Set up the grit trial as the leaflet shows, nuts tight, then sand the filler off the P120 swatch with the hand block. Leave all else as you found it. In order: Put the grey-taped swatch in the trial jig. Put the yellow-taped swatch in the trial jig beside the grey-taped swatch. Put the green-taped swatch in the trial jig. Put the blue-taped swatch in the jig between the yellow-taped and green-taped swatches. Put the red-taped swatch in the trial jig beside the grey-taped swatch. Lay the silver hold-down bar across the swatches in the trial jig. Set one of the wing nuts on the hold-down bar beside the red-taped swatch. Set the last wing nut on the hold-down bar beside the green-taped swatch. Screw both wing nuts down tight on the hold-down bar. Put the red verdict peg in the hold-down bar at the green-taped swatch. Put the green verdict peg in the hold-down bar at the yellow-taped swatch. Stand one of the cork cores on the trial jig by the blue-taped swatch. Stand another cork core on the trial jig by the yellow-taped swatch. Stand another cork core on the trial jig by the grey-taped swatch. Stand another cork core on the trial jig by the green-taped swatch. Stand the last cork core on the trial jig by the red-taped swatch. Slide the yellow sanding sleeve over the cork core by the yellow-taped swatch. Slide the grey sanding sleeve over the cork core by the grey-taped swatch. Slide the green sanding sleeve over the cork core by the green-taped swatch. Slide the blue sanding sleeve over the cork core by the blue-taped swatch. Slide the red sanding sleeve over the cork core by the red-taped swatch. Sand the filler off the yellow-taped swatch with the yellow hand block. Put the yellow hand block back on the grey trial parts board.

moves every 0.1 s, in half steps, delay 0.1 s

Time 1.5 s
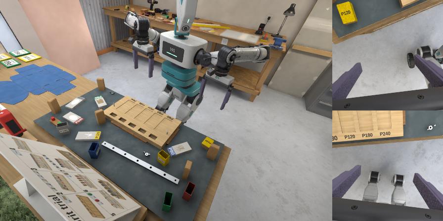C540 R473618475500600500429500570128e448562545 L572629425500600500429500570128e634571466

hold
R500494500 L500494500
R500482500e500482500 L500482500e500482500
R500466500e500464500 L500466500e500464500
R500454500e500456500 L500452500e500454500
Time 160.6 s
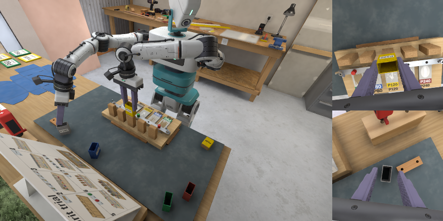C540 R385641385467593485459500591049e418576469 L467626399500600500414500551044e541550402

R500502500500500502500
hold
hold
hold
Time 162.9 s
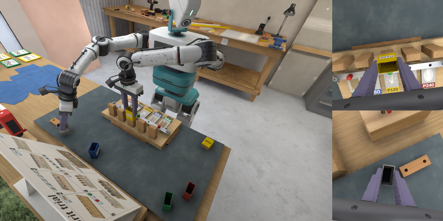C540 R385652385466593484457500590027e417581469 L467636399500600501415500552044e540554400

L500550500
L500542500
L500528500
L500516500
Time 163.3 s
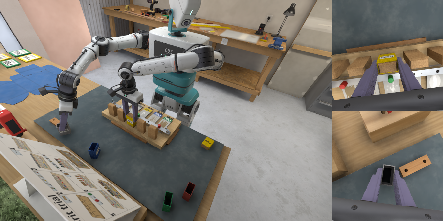C540 R385652385466593484457500590027e417580469 L467646399500600501415500552044e539558399

L500506500
L500502500500500500510
hold
hold
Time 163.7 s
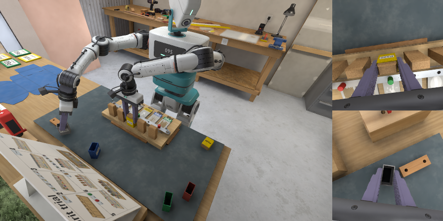C540 R385652385466593484457500590027e417580469 L467646399500600501415500552044e539559399

hold
L500498500
L500482500
L500464500
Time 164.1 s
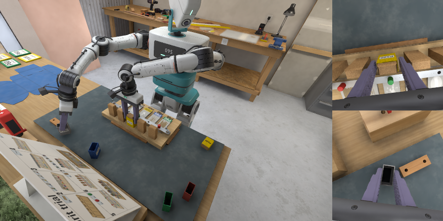C540 R385652385466593484457500590027e417580469 L467645399500600501415500552054e539558399

L500448500
R502496500 L502436496e509468511
R508476503500502498500 L510418479498498500500
R521452509500506498500 L521410456496496500495
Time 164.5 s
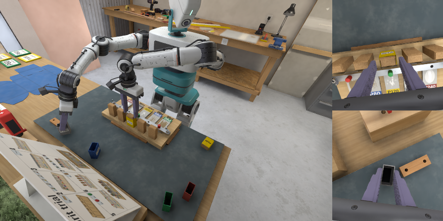C540 R385650385466593484458500591027e417579470 L468631397500600500415500552054e542552401

R554438518500518498500 L539434426492494501500
R585436528500532496500 L552470399490492503500e550488484
R604442536503544494500 L560498386488488503500e553498480
R616448540503552494500 L560512382485488504500e551506480
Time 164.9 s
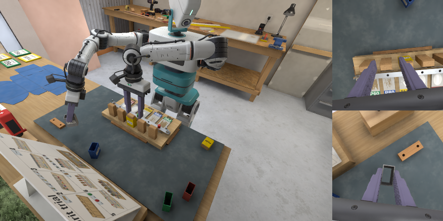C540 R401637390466594491478501598027e417570471 L478622377498600493411502546049e552549398

R620454542502556496500e537462478 L558518384485488504500e548512481
R620454544504558496500e543464475 L558516384485486504500e544514483
R620454544504558498500e550468472 L560518384483486504500e540516485
R620458542504556502500e554474470 L558518384483486506500e538518484
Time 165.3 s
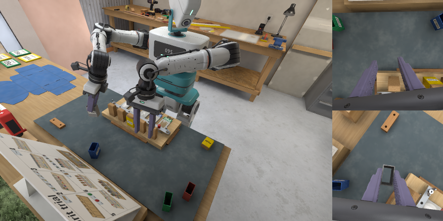C540 R427627399467594507520500598027e426562466 L491626352496598483407503537049e562552394

R620464540504550504500e560464473 L558516384483486506500e534522488
R612478539504542504500e565452481 L558516384483486506500e528524487
R581504530502530502500e548470485 L558518384485488506500e522528486
R547524515502518500500 L558520386487488507500e514532487
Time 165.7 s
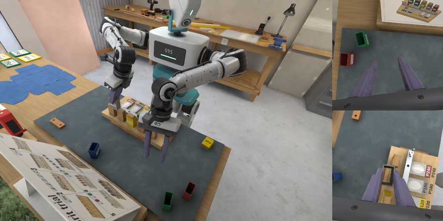C540 R449622407467593518549501587027e438555462 L504630327494596472404502527049e568558390

R521524507 L553530391487490507500e504538486
L548540403489492505500
L534544435492494503500
L516542468
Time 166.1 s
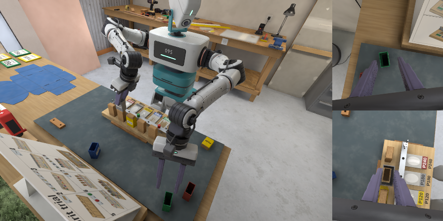C540 R452625408468593520551500586027e439556461 L514638307492593465402500521049e567567388

L503526488
L498510498
hold
hold
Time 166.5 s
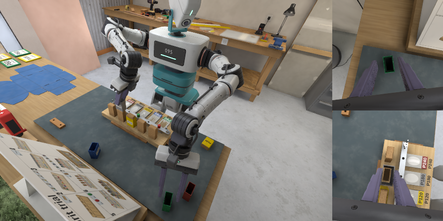C540 R452625408468593520551500586027e439556461 L514641305492593464402500521049e567569387

R498504500 L498522500
R496508502500502502500 L498544498498500502500
R498510502 L498546498
R500510500 L498532500
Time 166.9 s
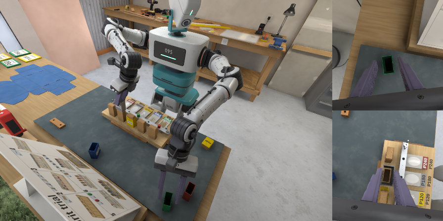C540 R451627408467592520552500585027e438556461 L514648305492593463402500521049e567572387

R500510500 L498522502
R500510500 L500516502500502500474
R500506500 L500510500
L500504500500500500500
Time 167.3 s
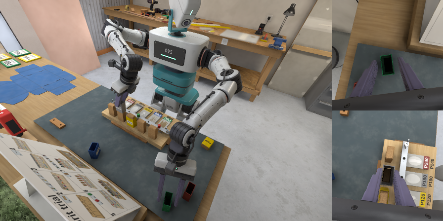C540 R451628408467592520552500585027e438557461 L514652305491593463402500522049e567574386

hold
L500500500
hold
hold
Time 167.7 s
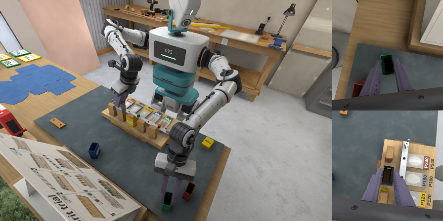C540 R451628408467592520552500585027e438557461 L514652305492592463402500521027e567574386

hold
L500500500500500500496
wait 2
R500518500
R500538500
R500552500
R500556500
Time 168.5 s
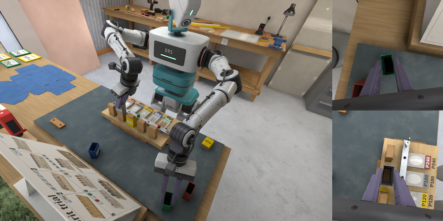C540 R451634408467592520552500585027e437561460 L514652305492593463402500521027e567575386

R500552500e496518498
R500540500
R500526500
R500516500
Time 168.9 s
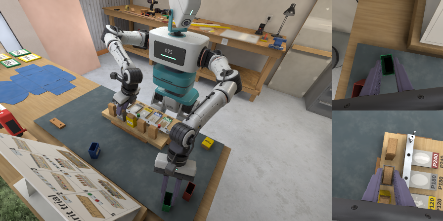C540 R451644408467592520552500585027e437565458 L514652305492592463402500521027e567574386

R500508500498500498500
R500502500498500500510
R502502500500500500500
hold
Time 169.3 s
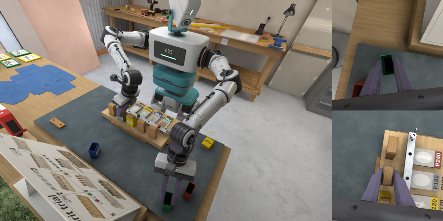C540 R451645408467593519552501585027e437565458 L514652305492592463402500521027e567574386

hold
R500496500 L500496502
R500482500 L496480514502506498500
R498466500 L493462529502514496500
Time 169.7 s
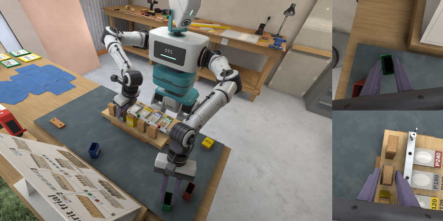C540 R452645408468593520552500585037e437564459 L514652306492593463402500522027e568573387

R500452500 L485450563507534493500
R498440498500496500500 L479448592511556489500
R494424483501482494500 L475452608516572488500
R486418464501466488513e505468511 L473456610515580490500
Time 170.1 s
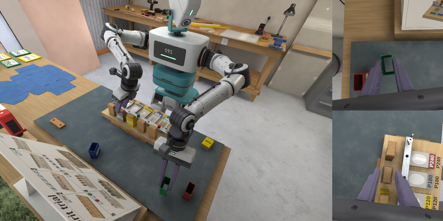C540 R451633408468593519550500587037e437559461 L510641321487595471414504551027e577566388

R479444441502444484500e505484505 L474460606515584494500
R474480427500426480500e498508496 L474462604512586497500
R473506424500420482500e493522495 L474462602510586501500
R472518428496418485500e486524496 L474462600509586505500
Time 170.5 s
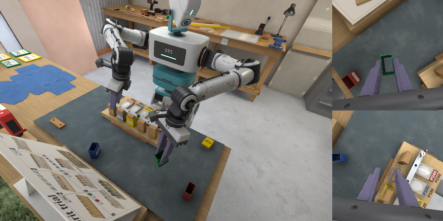C540 R447624394475597506507495600037e437559460 L505632344479597490461500592027e584563389

R478522431493416489500 L474460604507586511500
R479522435491416493500 L473460610506586515500
R479522435490416497500 L473466614504578517500
R477522435488416499500 L473478610502568516500e514504502
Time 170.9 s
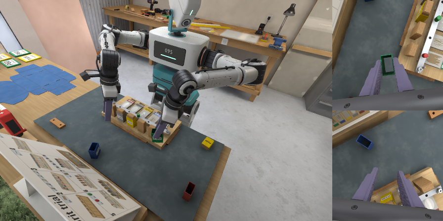C540 R442628380484598489447501585050e434565460 L499623366471595510523497597027e588564389

R478524433486416502500 L481502580502548514500
R476526431483418506500 L489522545503526508500
R474532427483422510500 L496522520502512504500
R476536427482428512500
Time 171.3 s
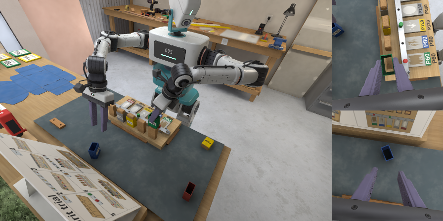C540 R436633365494596472408505538050e434574458 L495625381468593520552499586027e589567389

R482538446485446510500
R488536464489466509500
R494522481493484505500
hold
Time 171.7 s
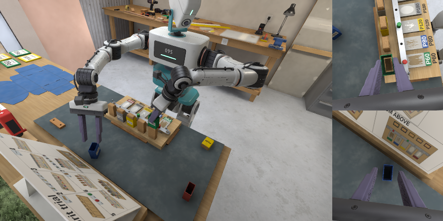C540 R433641355500593463400501503050e438581455 L495625381468592520552500585027e589567389

hold
hold
hold
hold
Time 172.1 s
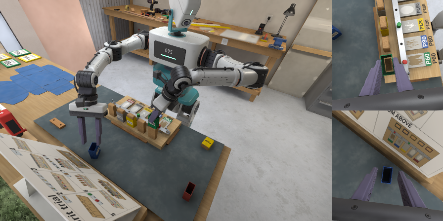C540 R433641355499593462400500503050e438581455 L495625381468592520552500585027e589567389

R500500498
hold
hold
hold
R500522502502498500500 L498504500
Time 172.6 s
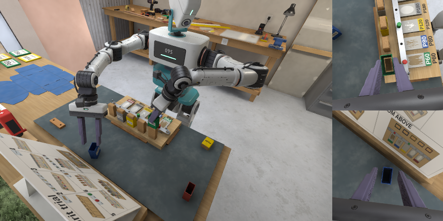C540 R433641355499593462400500503050e438581455 L495625381468592520552500585027e589567389

R500542502 L498508498500502500500
R500544500 L498512498
R500534500e498510500 L500510500
R500524500 L500510502
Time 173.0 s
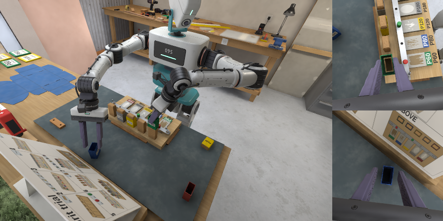C540 R433649355500593463400500502050e439584455 L495627381468592521553499585027e589567389

R500516500500500500474 L500510500
R500510500
hold
R500500500
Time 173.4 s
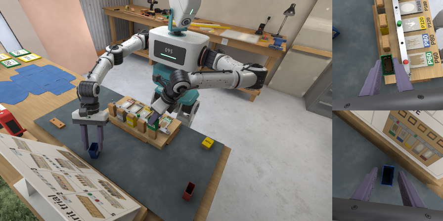C540 R433652355500593463400500502042e439585455 L495628381468592521553500585027e589568389

hold
hold
hold
R500500500500500500496
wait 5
R500502502
hold
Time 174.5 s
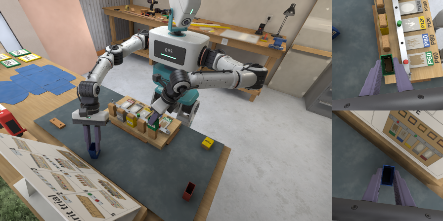C540 R433652355500593463400500502027e439585455 L495628381468592521553500585027e589568389

hold
hold
L500520500
L500538500
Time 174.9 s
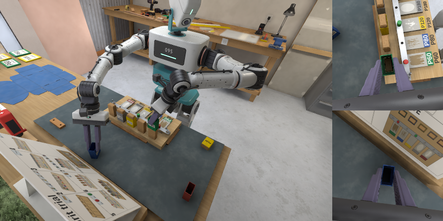C540 R433652355500593463400500502027e438585455 L495629381468592520553500585027e589568389

L500552500
L500554500
L500550500
L500542500
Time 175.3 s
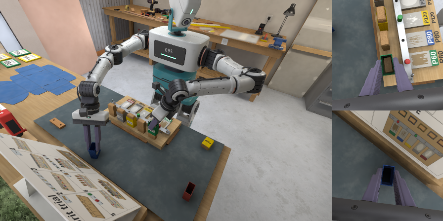C540 R433652355500593463400500502027e438585455 L495640381468592521553499585027e589573388

L500528498e498504500
L500518500
hold
L500502500500500500510
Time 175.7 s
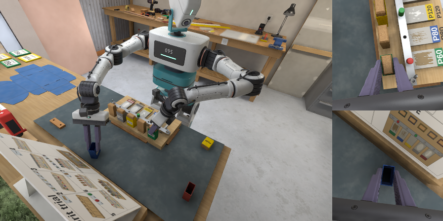C540 R433652355500593463400500502027e438586455 L495645381468592521553500585027e589574388

hold
hold
hold
R500498500 L500498500
